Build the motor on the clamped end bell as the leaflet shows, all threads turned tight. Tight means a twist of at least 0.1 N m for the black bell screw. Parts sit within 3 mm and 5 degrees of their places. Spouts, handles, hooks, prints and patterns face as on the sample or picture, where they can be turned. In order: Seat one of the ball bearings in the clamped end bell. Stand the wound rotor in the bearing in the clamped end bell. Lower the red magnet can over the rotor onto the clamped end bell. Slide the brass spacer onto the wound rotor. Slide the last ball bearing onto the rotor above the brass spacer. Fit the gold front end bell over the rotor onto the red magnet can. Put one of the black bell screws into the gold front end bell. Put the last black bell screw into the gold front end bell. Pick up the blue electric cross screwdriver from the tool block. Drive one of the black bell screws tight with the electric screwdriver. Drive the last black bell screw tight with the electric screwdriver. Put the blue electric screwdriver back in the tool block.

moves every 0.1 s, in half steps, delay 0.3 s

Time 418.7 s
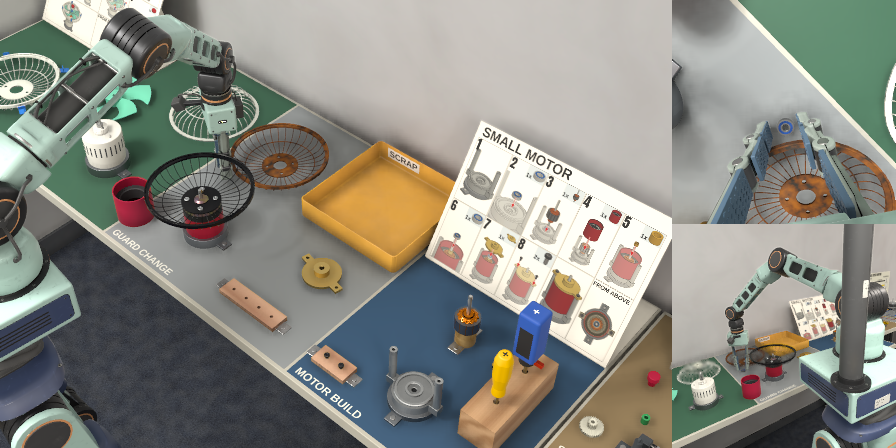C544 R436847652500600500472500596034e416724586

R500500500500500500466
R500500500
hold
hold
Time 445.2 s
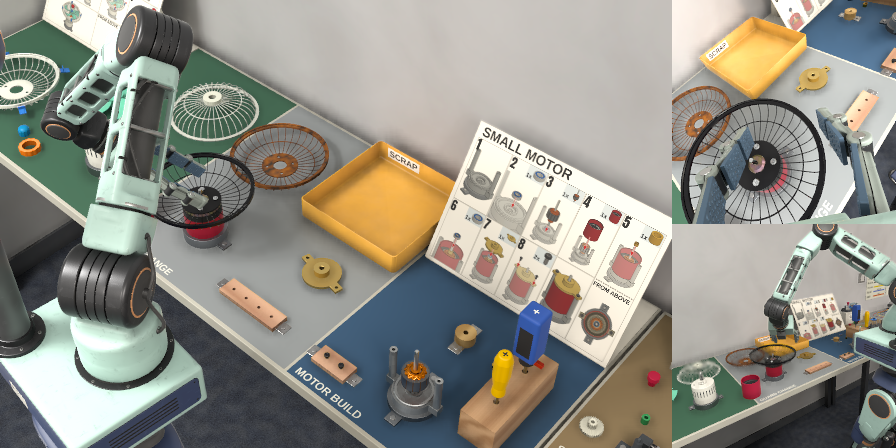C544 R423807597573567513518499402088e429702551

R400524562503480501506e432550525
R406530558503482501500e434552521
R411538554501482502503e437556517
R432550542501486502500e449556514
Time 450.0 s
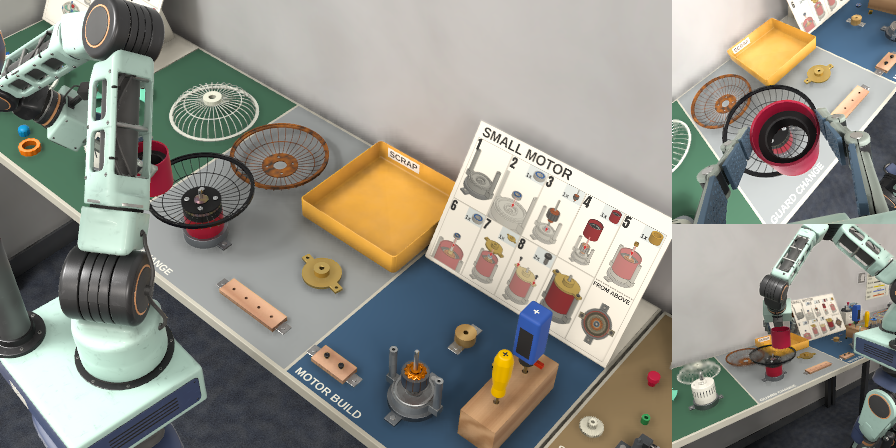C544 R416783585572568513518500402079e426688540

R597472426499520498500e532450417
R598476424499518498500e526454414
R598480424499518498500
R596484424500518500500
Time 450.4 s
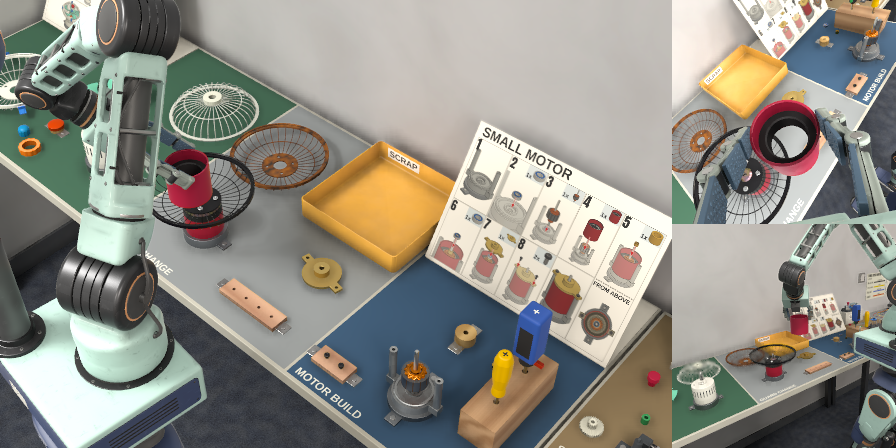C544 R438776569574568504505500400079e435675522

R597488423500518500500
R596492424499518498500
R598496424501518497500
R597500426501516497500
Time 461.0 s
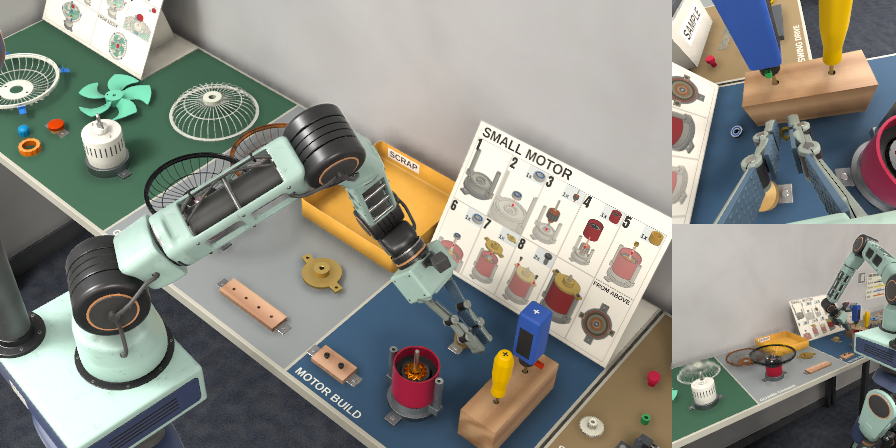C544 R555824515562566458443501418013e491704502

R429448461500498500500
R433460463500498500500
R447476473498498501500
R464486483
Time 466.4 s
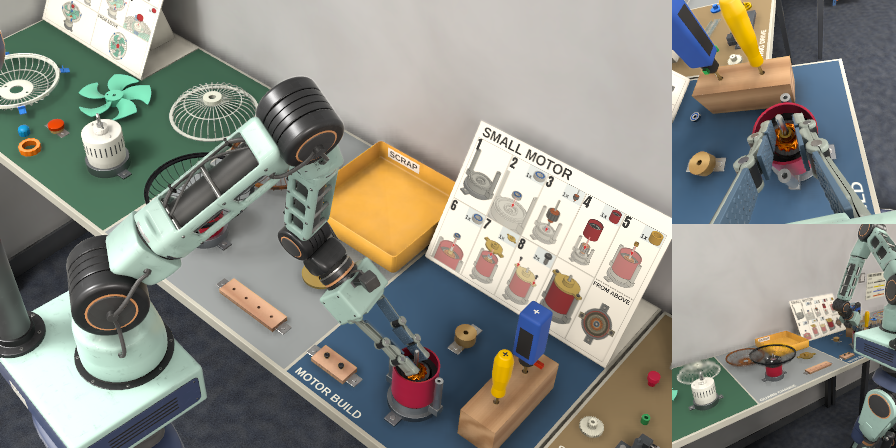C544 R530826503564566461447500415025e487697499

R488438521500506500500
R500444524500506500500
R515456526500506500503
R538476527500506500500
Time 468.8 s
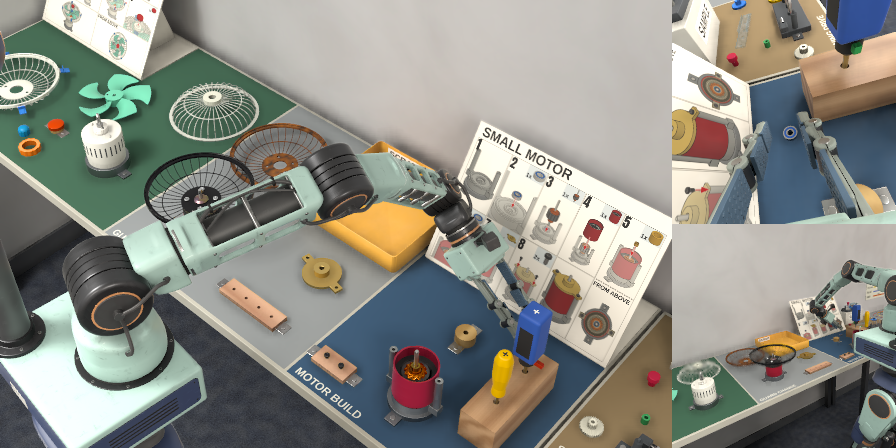C544 R583837532556565448431500427036e498739517

R511534488
R513540486
R511538488
R507528493
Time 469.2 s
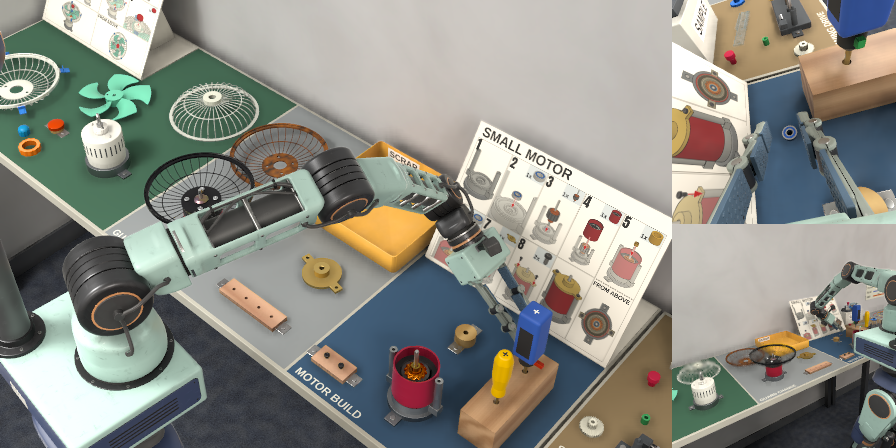C544 R585842531556565448431500427036e499743517

R504514495
hold
R500500500
R500500500500500500464
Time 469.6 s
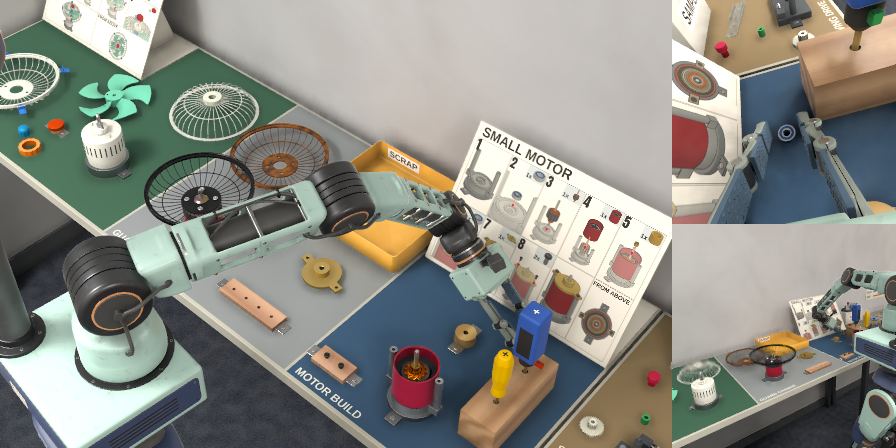C544 R586848529556565448431500427036e499748517

hold
hold
hold
hold
hold
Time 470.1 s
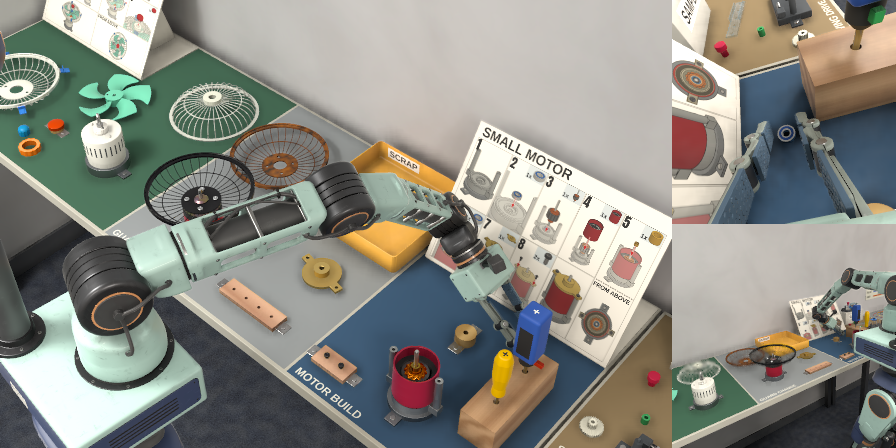C544 R586848529556565448431500427021e499748517

hold
hold
hold
hold
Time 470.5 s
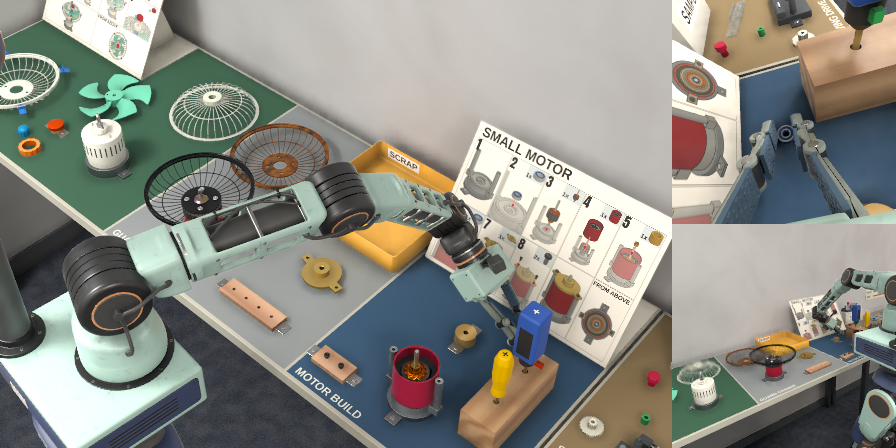C544 R586848529556565448431500427020e499748517

R493484505500498500500
R483466507500496500500e502456489
R467446501500494500500
R450436488500494500500
R432434472498494501500
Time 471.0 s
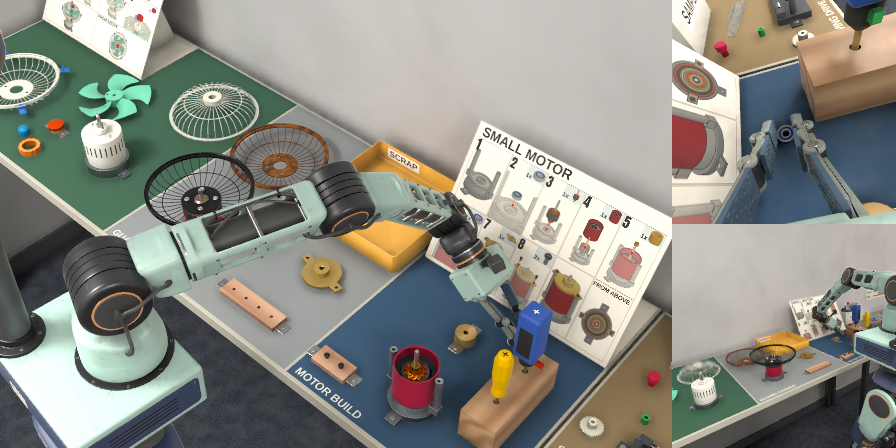C544 R585844530557564449433500426020e499743516

R421438460499494503500
R415444452498494501500e475400461
R417446450498494501500
R417448450498494501500
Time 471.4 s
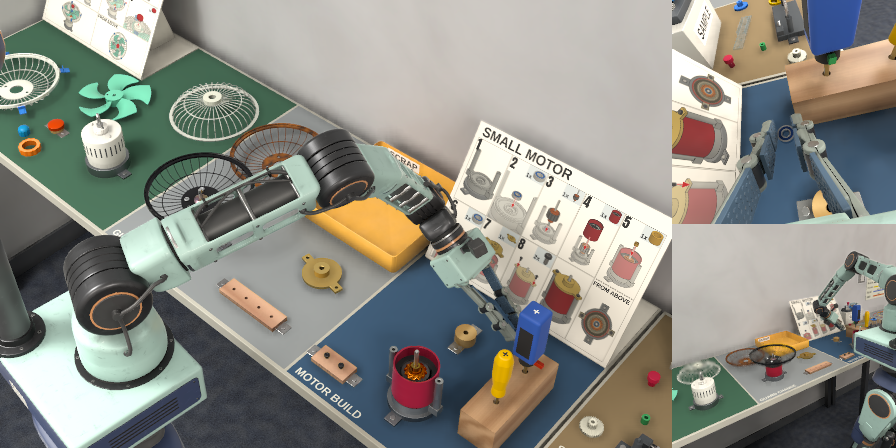C544 R573833526560564452437501422020e496720510

R417446450498496501500
R417446450498496501500
R418448452498494501500e453426464
R422450454498494501500
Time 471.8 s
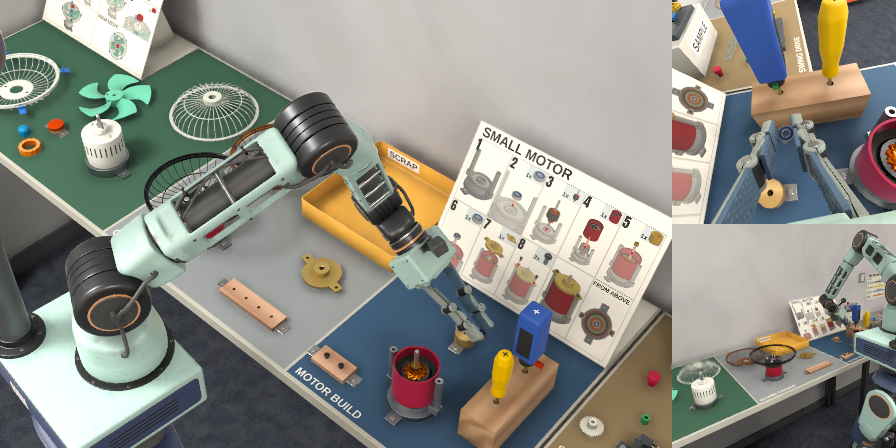C544 R555821516563564456442501419020e488700503

R430454459498496501500
R448466470498496501500
R464478479
R482490488
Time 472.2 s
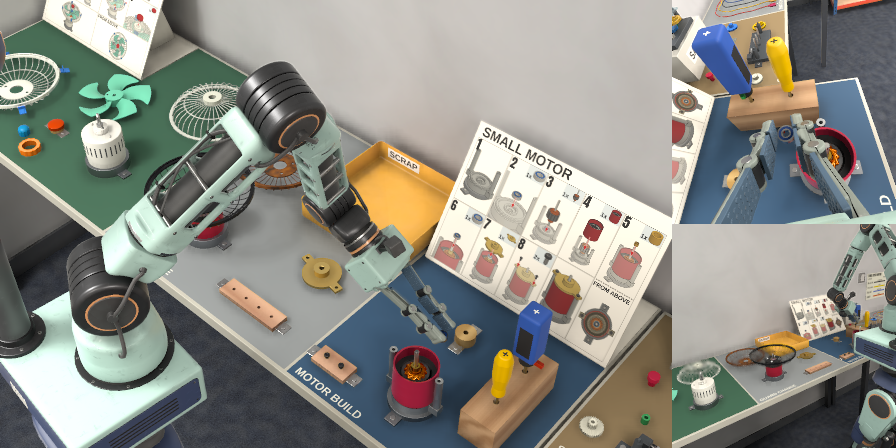C544 R537810506565564459446501416020e477685496

hold
hold
hold
R498512501
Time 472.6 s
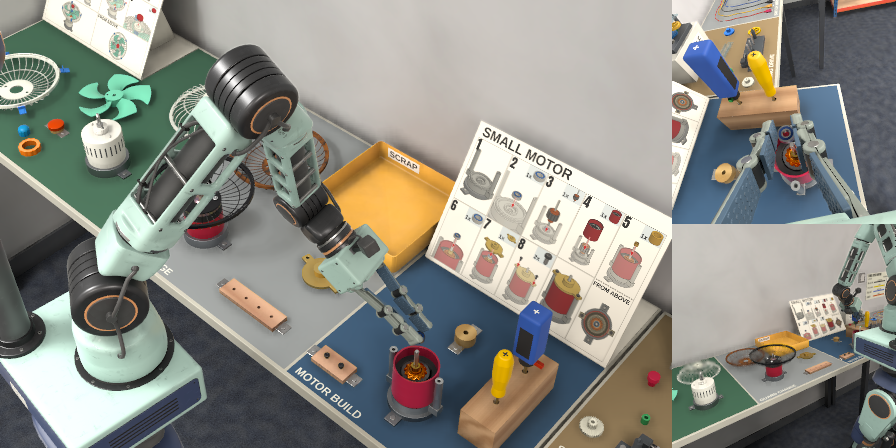C544 R530805503565564460447500415020e473681495

R498526501501500502500
R500534500
R500532500
R498526501
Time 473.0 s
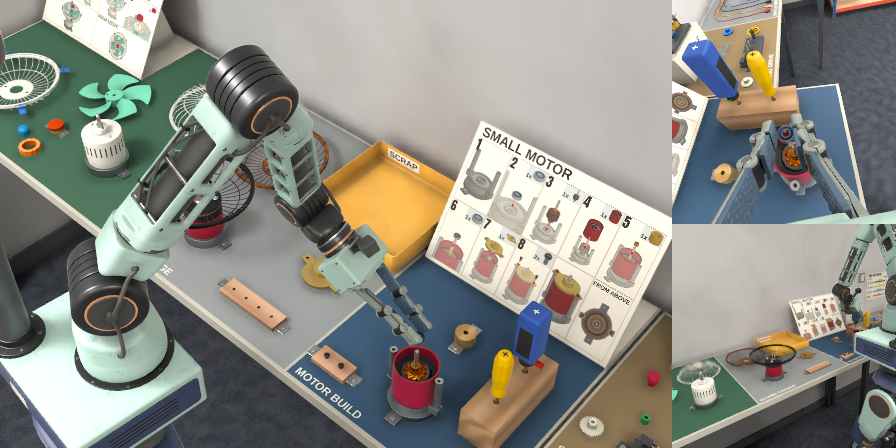C544 R530808503565565460447500415020e475683496

R499518503
R500510500
hold
hold
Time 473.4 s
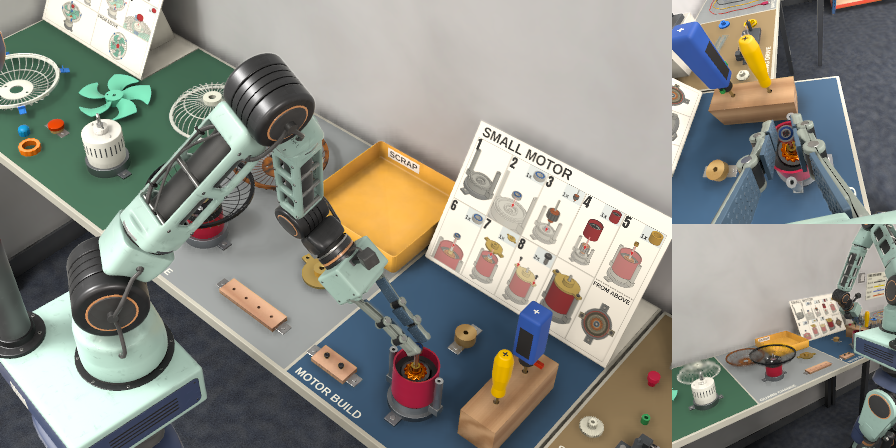C544 R530814503565565460447500415020e479688498

hold
R500516500
R501532502e526528506
R501538502500498500500
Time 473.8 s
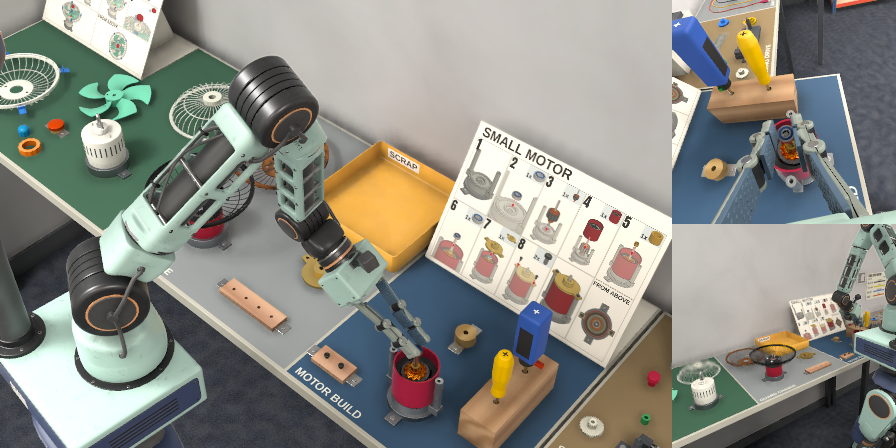C544 R530815503565565460447500415020e479688498

R500536500
R500532500
R498530501
R498528501
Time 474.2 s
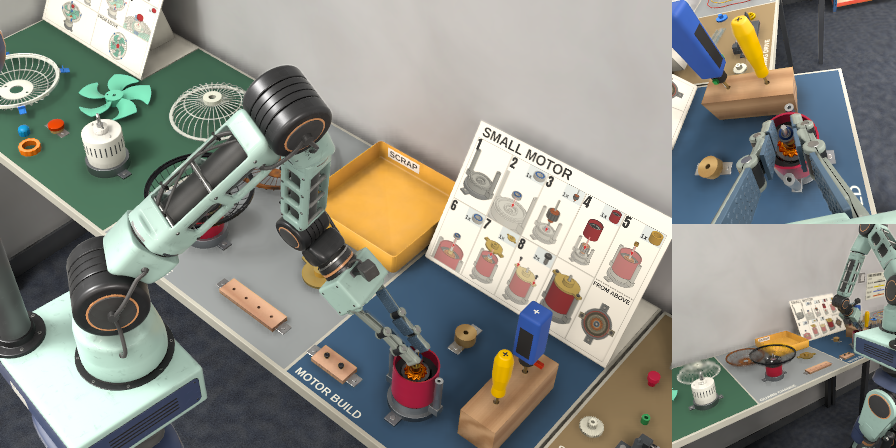C544 R531821503565564460448500415020e484694500

hold
hold
R498506501
R498498501
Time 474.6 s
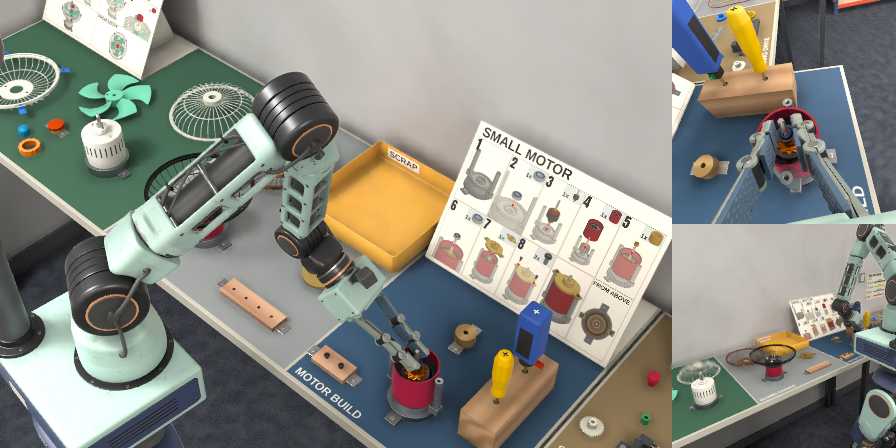C544 R530823503566563460448500415020e486697501

R500496500
hold
hold
R498496501500500500510
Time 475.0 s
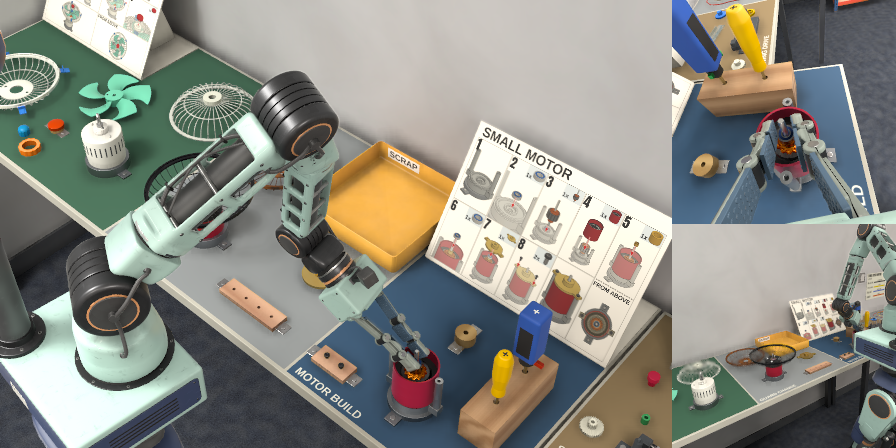C544 R530823503565565460448500415020e485695500

hold
hold
hold
hold
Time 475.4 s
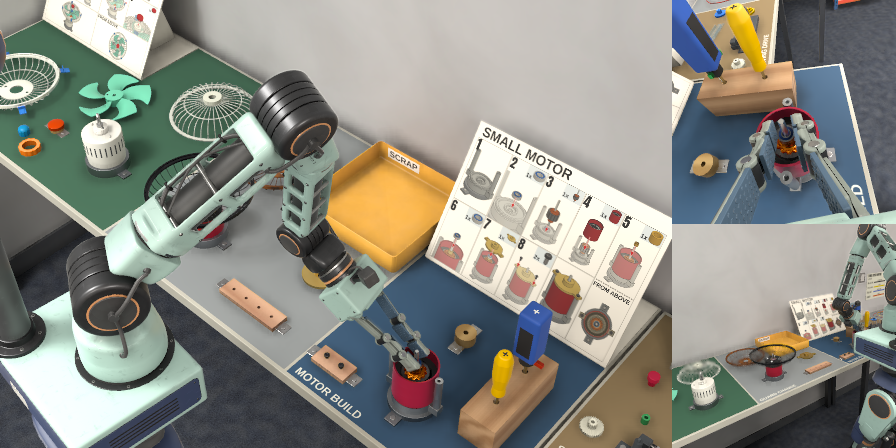C544 R530823503565565461448500415030e485695500

hold
R492490506
R480480516
R466470531
R455466544501498502503e471474511
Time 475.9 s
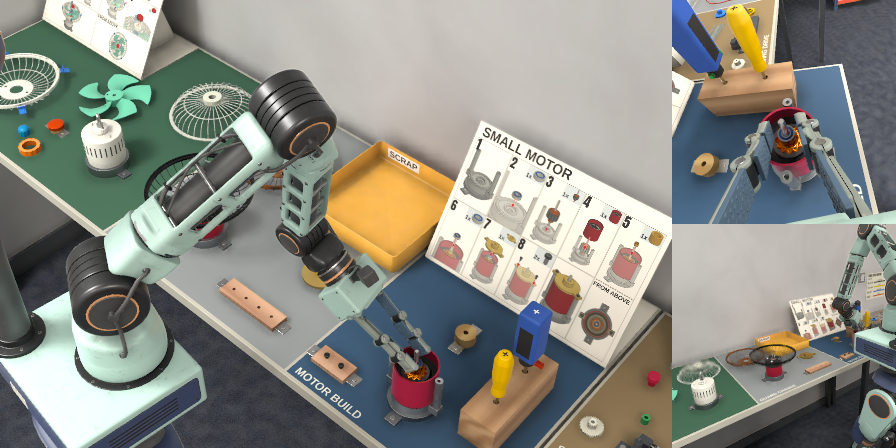C544 R530823503565565460448500415030e484694500

R453472562501494504500e473478514
R455484575502490506506e477488523
R453494591503488508500e481496533
R449498599504488509500e485502535
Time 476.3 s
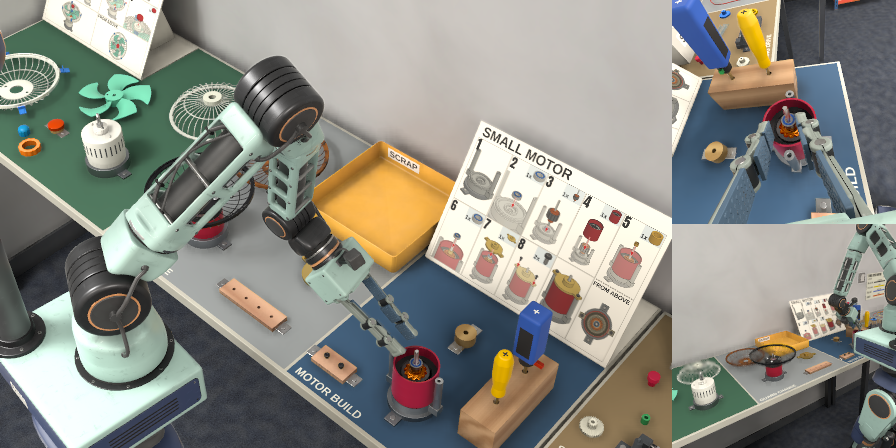C544 R521815513565566463450500413033e478689503

R447506602504488509503e489512540
R447512600504488509506e494520543
R449520599504488509500e496526547
R449526599504486509500e496532551
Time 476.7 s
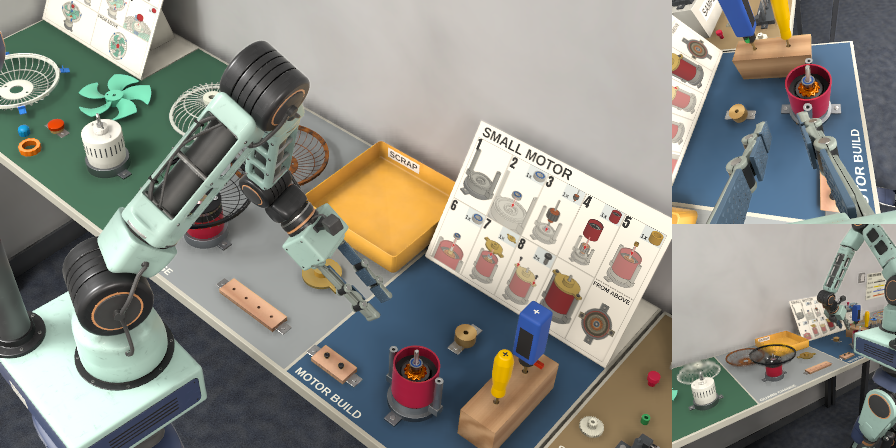C544 R510815534564571470458499409039e475690511

R446532598504486509500e498538553
R448536597504488509505e498544553
R452540592505488507500e496548554
R456542587505488507500
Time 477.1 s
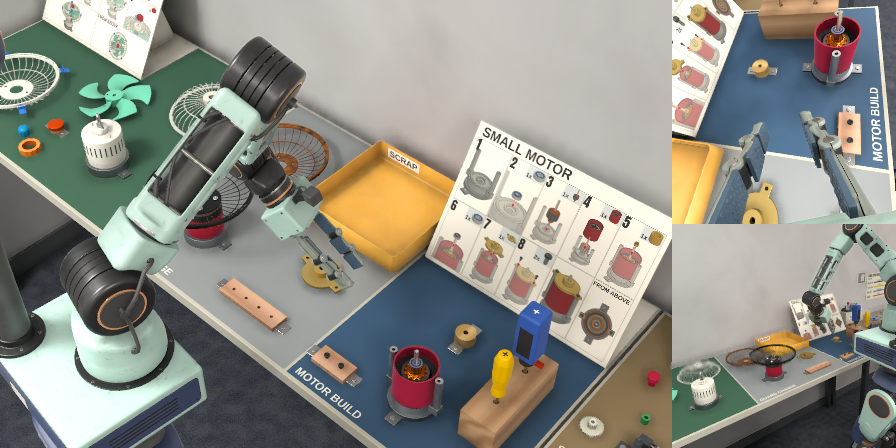C544 R500819553561575477466499406042e474696522

R465542568505490507500
R474540550503492505500
R484538530
R493534515501498502500
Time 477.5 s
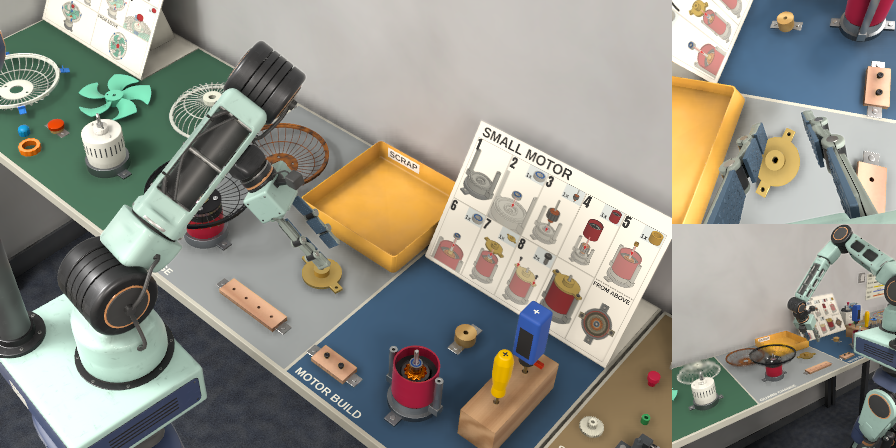C544 R490828572559579483474500404047e473707533

R499520503
hold
R499500498
hold
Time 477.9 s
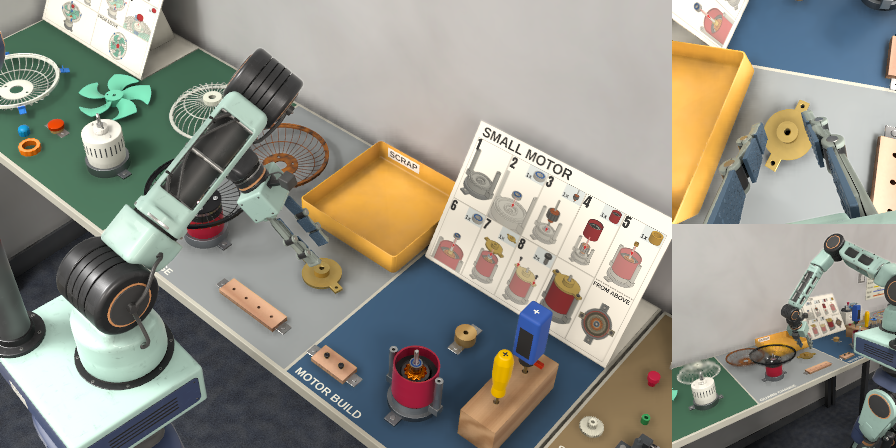C544 R487836578558580485476500403047e472713538

R500502500
R503510501
R504520499
R507530500
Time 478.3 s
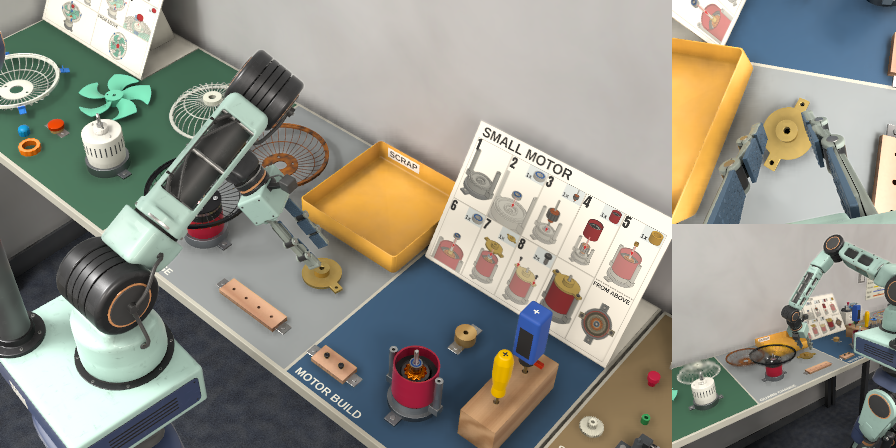C544 R487836578558580486476500403047e472712538

R510534500e512530506
R510532498
R509524499
R504514499
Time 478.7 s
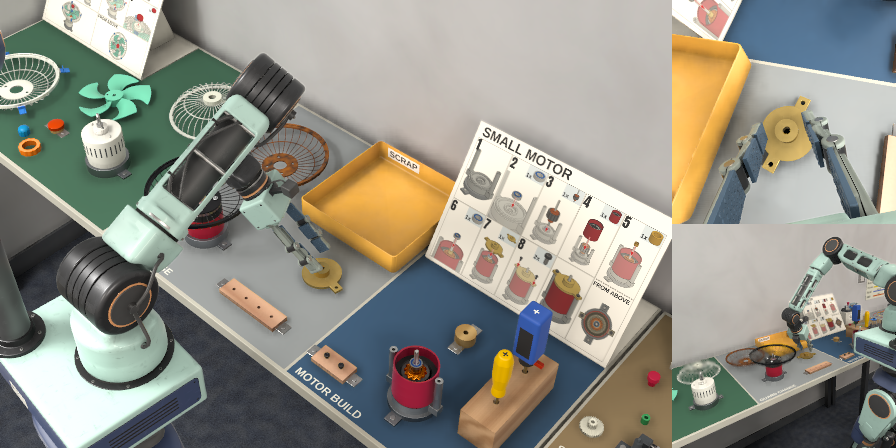C544 R488841578558580486476500403047e474717539

R500504500
hold
R498500501500500500460
R500500500500500500460
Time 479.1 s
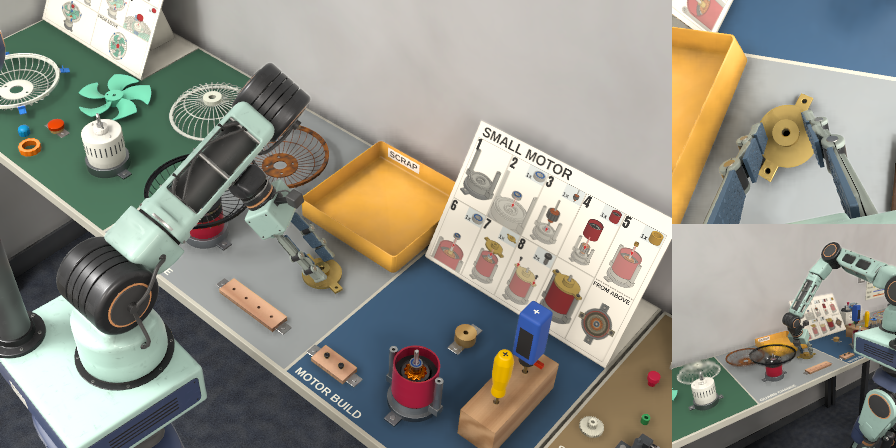C544 R490845577558580486476500403047e474720540

R500500500500500500460
R500500500500500500465
hold
hold
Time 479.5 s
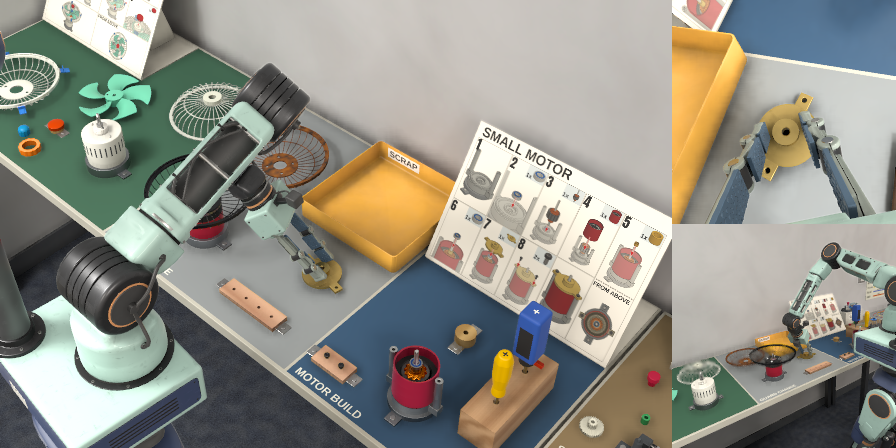C544 R489845577558580486476500403031e474720540

hold
hold
hold
hold
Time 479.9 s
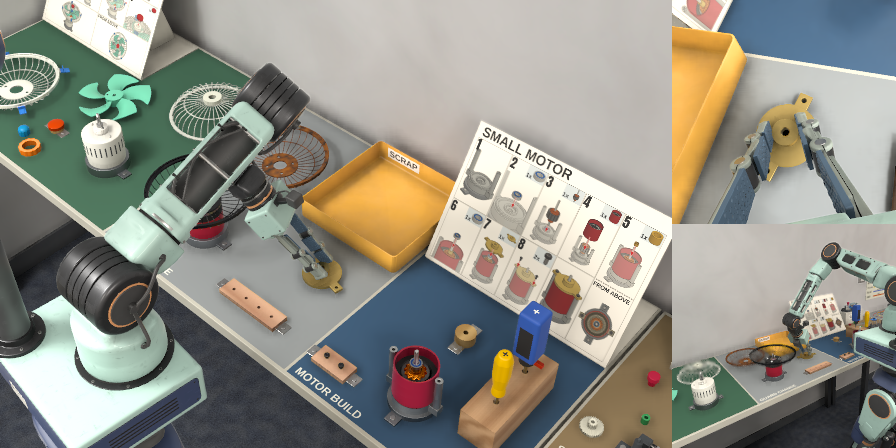C544 R489845577558580486476500403030e474720540

R502484499501498502500
R504464495
R512446479500496500500
R521438461500496500500
R536440436500494500500e515432434
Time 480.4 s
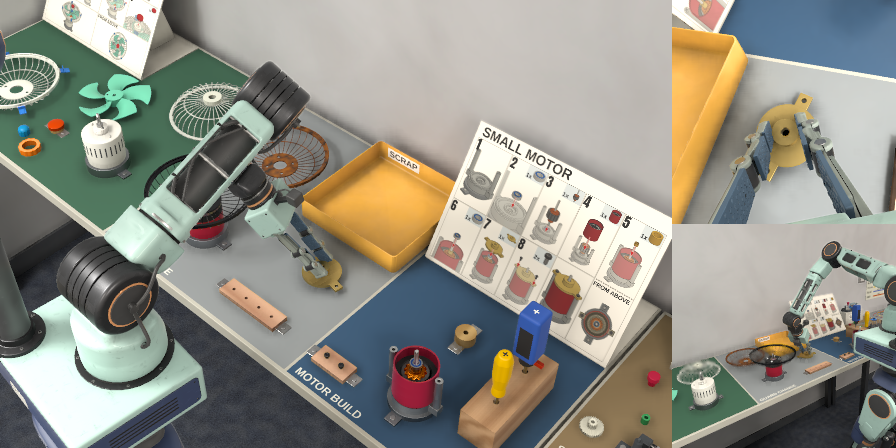C544 R490842577557581487477500403030e475716538

R548446418500494500500e517434423
R554452409500494500500e511434417
R554454406497494499500e502436416
R555456404497494499500
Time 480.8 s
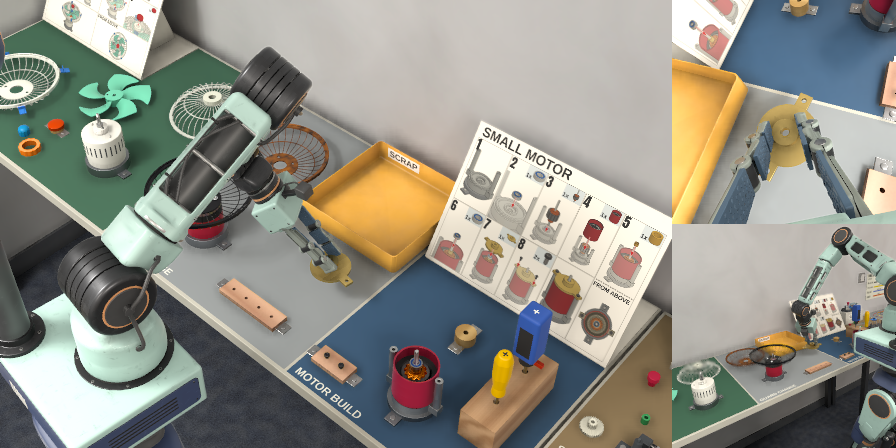C544 R498828562558581491483501402030e477701524

R556456402500496500500
R553454405500496500500
R553454405497494499500
R554456406497494499500e461450420
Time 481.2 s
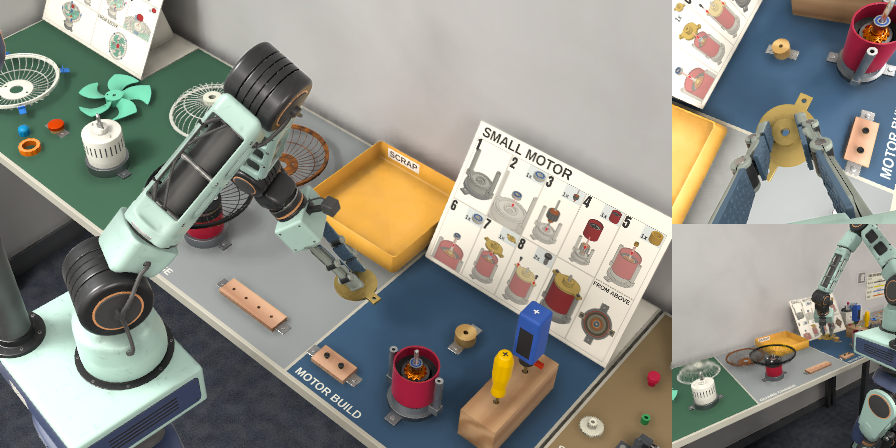C544 R509819543559581493487501401030e475687505

R556456405500496500500
R555454404500496500500
R553454405500494500500
R554462416499494498500
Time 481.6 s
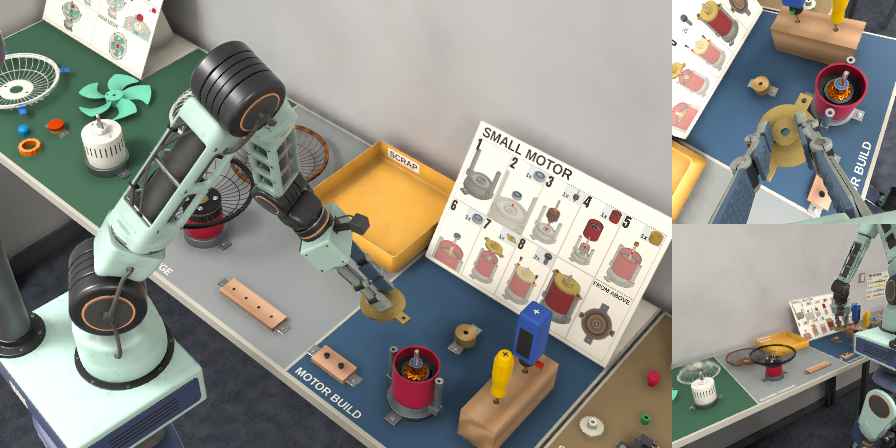C544 R521809523559581495491500400030e466675487

R553472432499496498500
R546484458499498498500
R535496480500498500500
R523502494
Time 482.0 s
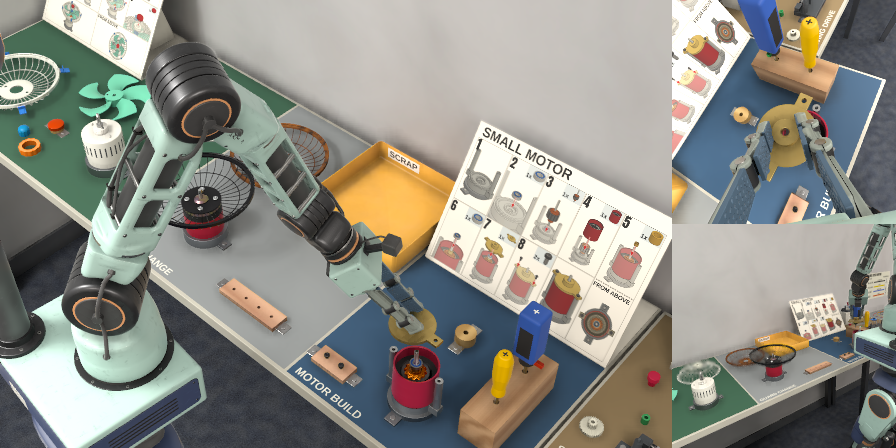C544 R533801503559581498496500400030e457669477

hold
hold
hold
R488510501
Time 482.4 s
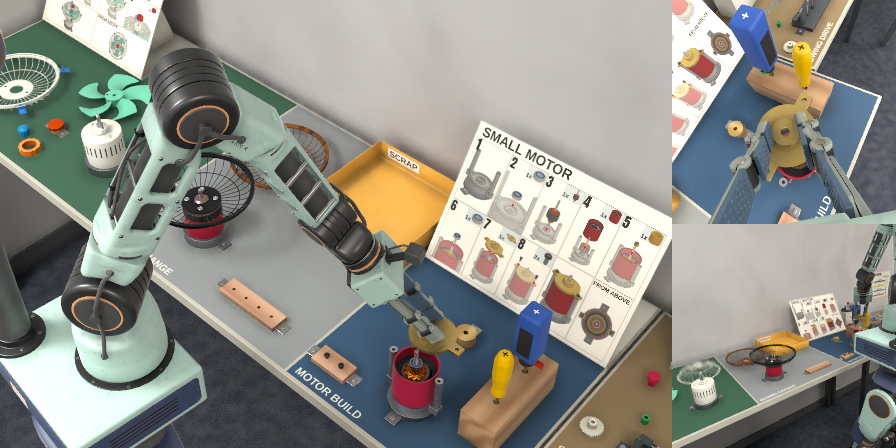C544 R537801501559581498497500400030e458670476

R478522500
R473534499
R474540498
R483540500
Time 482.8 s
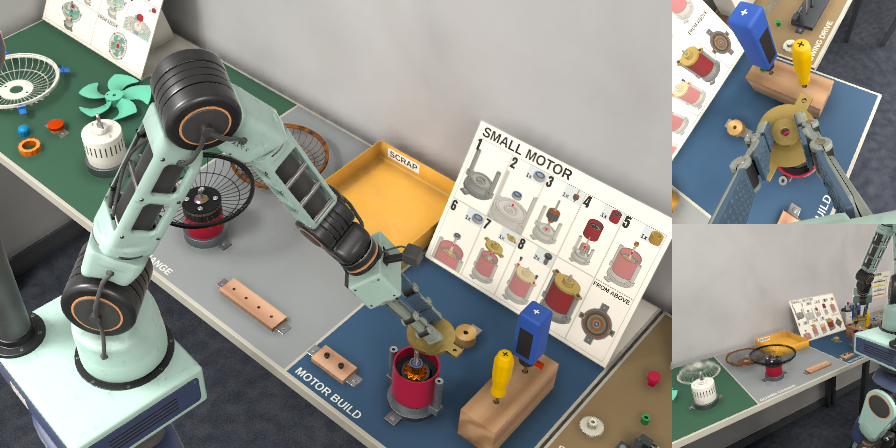C544 R534804502559580498497500400030e460671476

R493534500
R497528499
R498520501e527518486
R498510501e515510490
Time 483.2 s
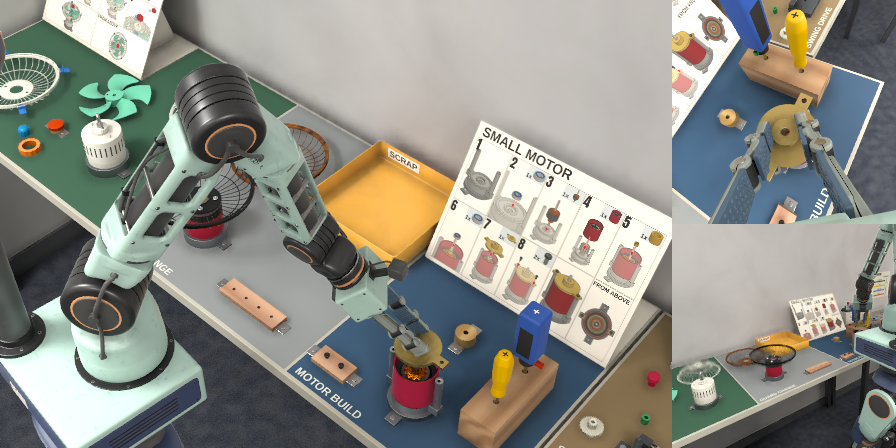C544 R531812501559581498496500400030e467675474

Re505504497
R500500500
hold
R500502500
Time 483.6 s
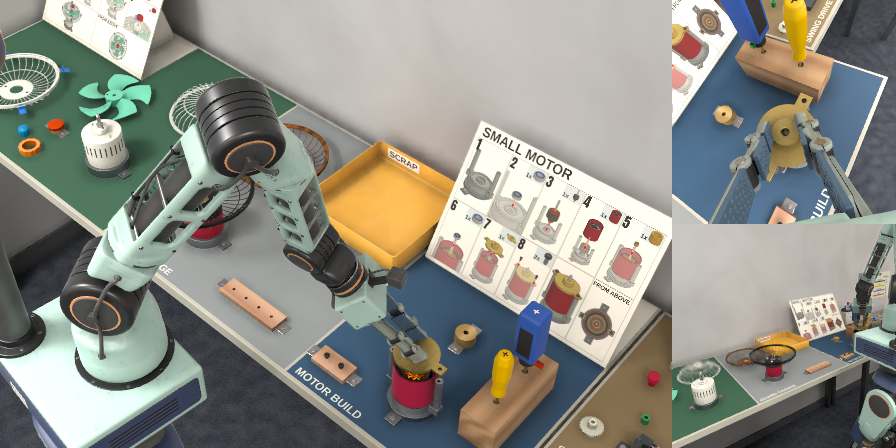C544 R531814502559581498496500400030e471678472

R500514500
R501528502
R503532501
R500532500
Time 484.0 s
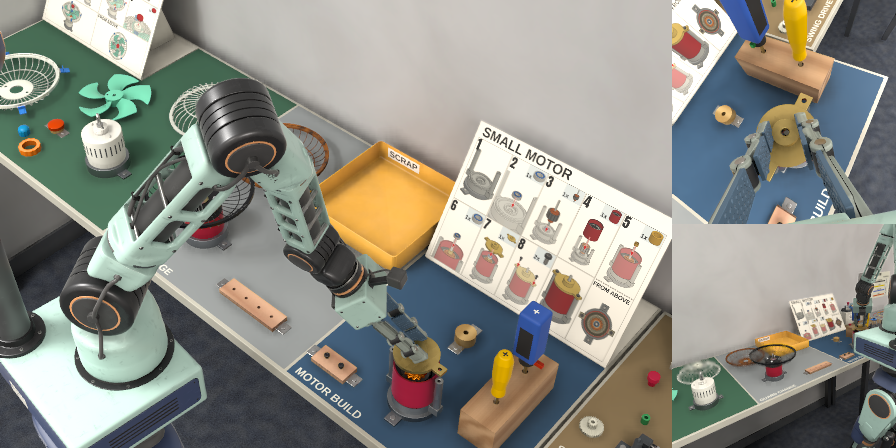C544 R531816501559581498496500400030e473679472

R500528500502498499500
R498528501
R498528501
hold
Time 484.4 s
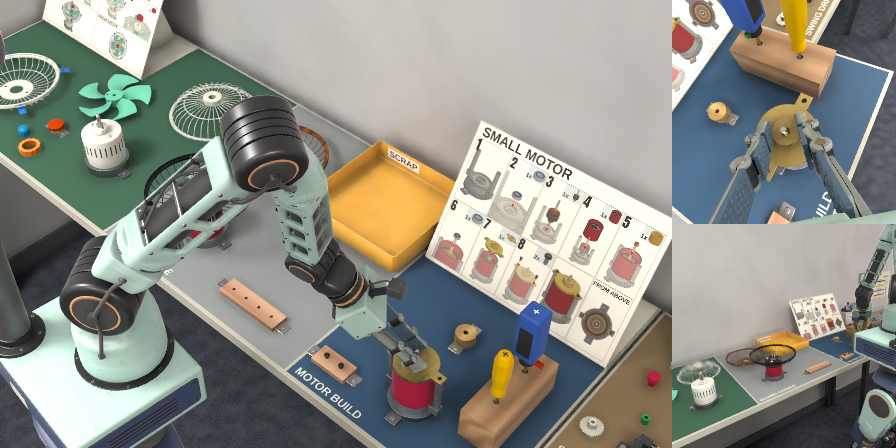C544 R532821501560580498497500400030e479684471

hold
R498508501
R498496501
R498492501
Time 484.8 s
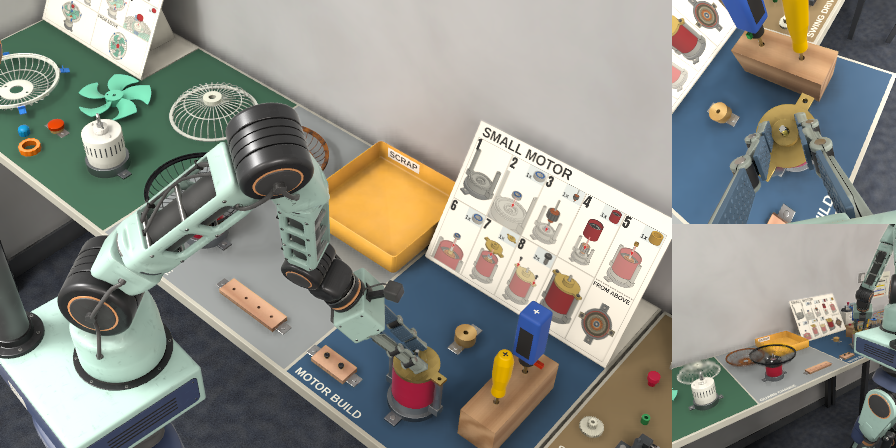C544 R532821501561579499498500400030e480685470

hold
hold
R499496503500500500500
hold
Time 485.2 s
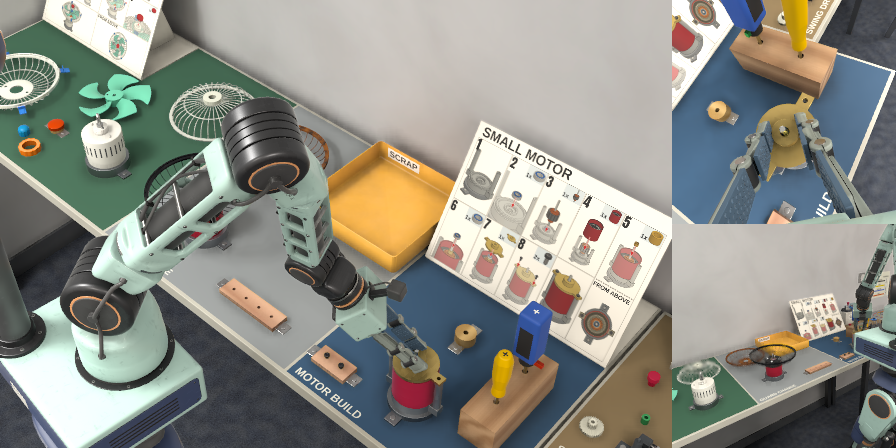C544 R531821501559580499497501400030e478683471

R500498500
R500498500500500500512
hold
hold
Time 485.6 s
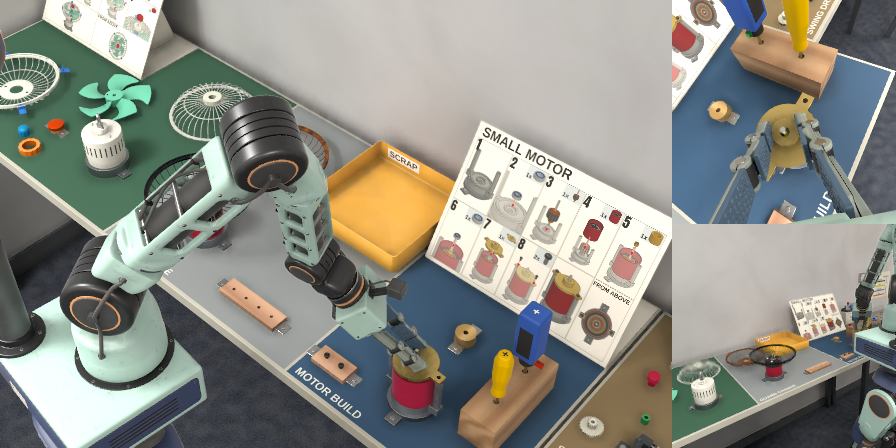C544 R531820502559581499497500400030e478683471

hold
hold
hold
R500502500500500500460
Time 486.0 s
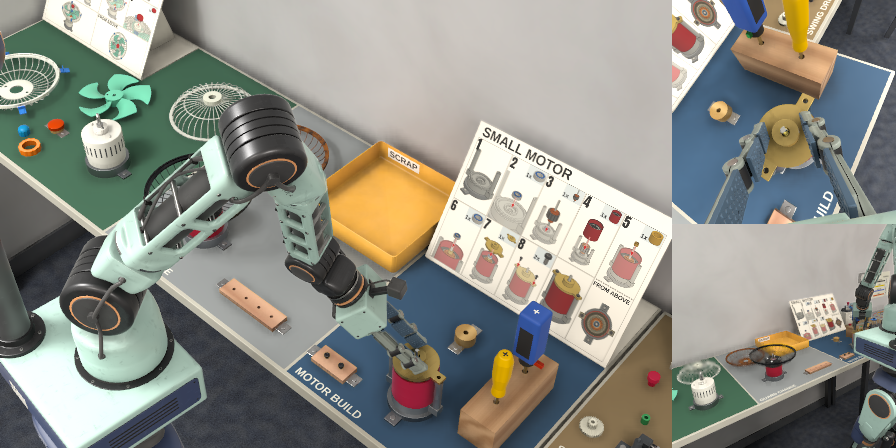C544 R531820502559581499497500400042e478683471

R500502500500500500460
R500500500500500500460
hold
hold
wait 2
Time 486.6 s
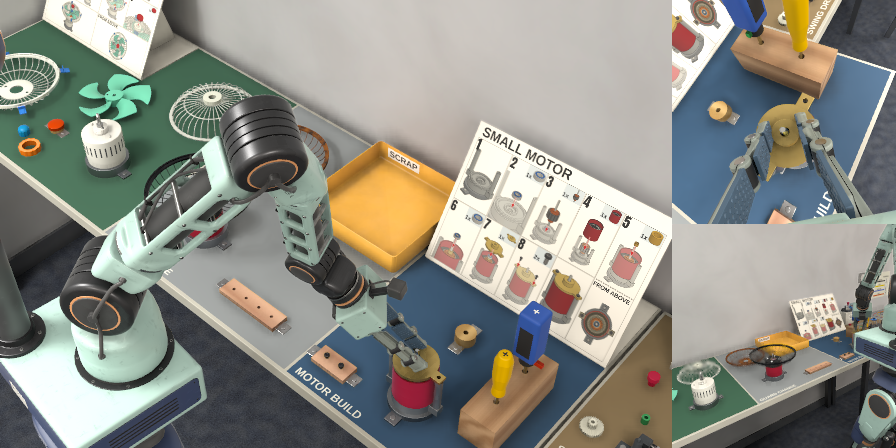C544 R531820502559581499497500400030e478683471

hold
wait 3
R501500497500496500500
hold
R499502496500496500500
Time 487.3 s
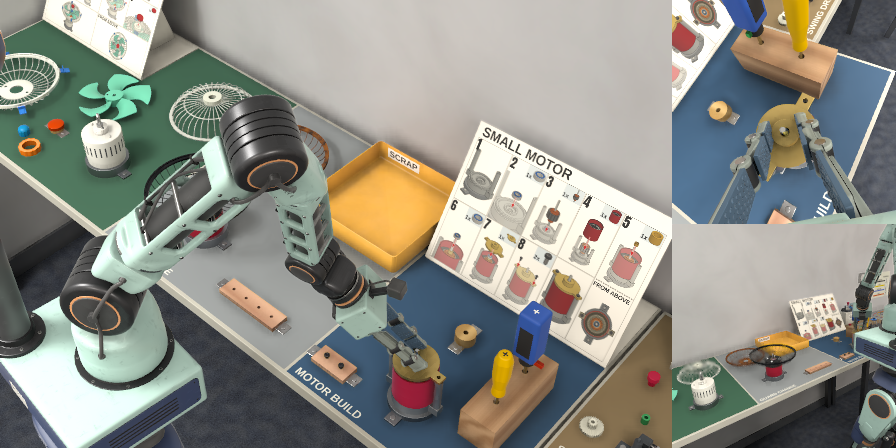C544 R531820502559581499497500400030e478683471

R499506498
R499512498
R500518500
R500520500
